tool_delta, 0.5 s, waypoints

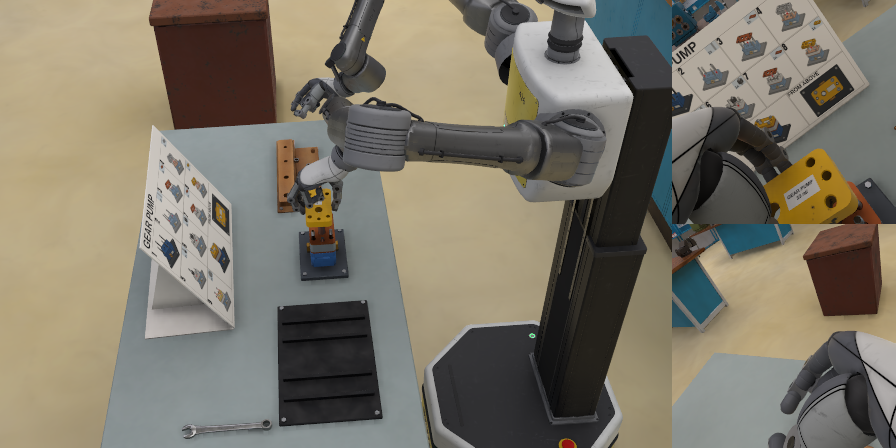R -145 1122 1710, -74 59 -33, -25 21 94, 9, tips 17 32 122, 18 69 124, 7 47 80, -11 44 71. L -76 1116 1325, 0 100 5, 100 0 4, 53, tips 13 -15 134, 26 -84 135, 8 -84 135, -11 -47 60. Base. Camera 1279, -2 66 75, 100 3 0

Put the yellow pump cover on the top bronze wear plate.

R500499500500500500499t500499500i499500500m500500500r500500500 L507501513500500500485t500477496i499511498m499511497r500501500 B500500500
